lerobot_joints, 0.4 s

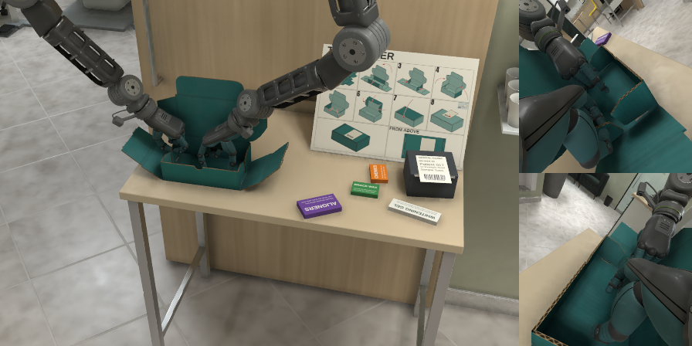R joints -1 25 -82 79 34 -22 -45, 48 8 828, 0 0 -100, -18 98 0, 36, tips 13 14 124, 15 86 125, 6 43 74, -10 41 66. L joints -29 38 -52 86 53 -2 -76, 53 149 831, 18 2 -98, -18 98 -1, 0, tips 17 -41 106, 19 -56 107, 6 -45 63, -10 -43 55. Torso joints 686. Base. Camera -1166 -656 1807, 74 33 -59, 40 -92 -1
{"right_j1.pos": -1.1, "right_j2.pos": 24.9, "right_j3.pos": -82.2, "right_j4.pos": 79.4, "right_j5.pos": 34.0, "right_j6.pos": -22.2, "right_j7.pos": -45.1, "right_grip.pos": 37, "right_thumb_x.pos": 13.5, "right_thumb_y.pos": 14.0, "right_thumb_z.pos": 124.0, "right_index_x.pos": 15.0, "right_index_y.pos": 86.2, "right_index_z.pos": 125.0, "right_middle_x.pos": 6.1, "right_middle_y.pos": 43.5, "right_middle_z.pos": 74.5, "right_ring_x.pos": -10.1, "right_ring_y.pos": 40.5, "right_ring_z.pos": 66.4, "left_j1.pos": -29.0, "left_j2.pos": 38.3, "left_j3.pos": -51.8, "left_j4.pos": 86.2, "left_j5.pos": 53.0, "left_j6.pos": -1.7, "left_j7.pos": -75.9, "left_grip.pos": 0, "left_thumb_x.pos": 17.0, "left_thumb_y.pos": -41.2, "left_thumb_z.pos": 105.7, "left_index_x.pos": 18.7, "left_index_y.pos": -55.5, "left_index_z.pos": 107.3, "left_middle_x.pos": 6.5, "left_middle_y.pos": -45.0, "left_middle_z.pos": 62.6, "left_ring_x.pos": -10.0, "left_ring_y.pos": -42.7, "left_ring_z.pos": 55.4, "t1.pos": 686.4, "forward.pos": 0.0, "left.pos": 0.0, "turn_left.pos": 0.0}

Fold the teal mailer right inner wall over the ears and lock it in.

{"right_j1.pos": -6.1, "right_j2.pos": 37.6, "right_j3.pos": -77.4, "right_j4.pos": 101.1, "right_j5.pos": 26.9, "right_j6.pos": -30.6, "right_j7.pos": -39.3, "right_grip.pos": 49, "right_thumb_x.pos": 15.4, "right_thumb_y.pos": 5.0, "right_thumb_z.pos": 124.0, "right_index_x.pos": 15.0, "right_index_y.pos": 89.2, "right_index_z.pos": 125.0, "right_middle_x.pos": 6.1, "right_middle_y.pos": 43.5, "right_middle_z.pos": 74.7, "right_ring_x.pos": -10.1, "right_ring_y.pos": 40.0, "right_ring_z.pos": 66.1, "left_j1.pos": -28.2, "left_j2.pos": 38.0, "left_j3.pos": -53.0, "left_j4.pos": 84.7, "left_j5.pos": 53.2, "left_j6.pos": -1.0, "left_j7.pos": -75.8, "left_grip.pos": 0, "left_thumb_x.pos": 20.6, "left_thumb_y.pos": -57.6, "left_thumb_z.pos": 95.9, "left_index_x.pos": 22.7, "left_index_y.pos": -39.6, "left_index_z.pos": 96.8, "left_middle_x.pos": 6.5, "left_middle_y.pos": -44.6, "left_middle_z.pos": 62.5, "left_ring_x.pos": -10.0, "left_ring_y.pos": -42.8, "left_ring_z.pos": 55.4, "t1.pos": 686.6, "forward.pos": 0.0, "left.pos": -0.2, "turn_left.pos": 0.0}
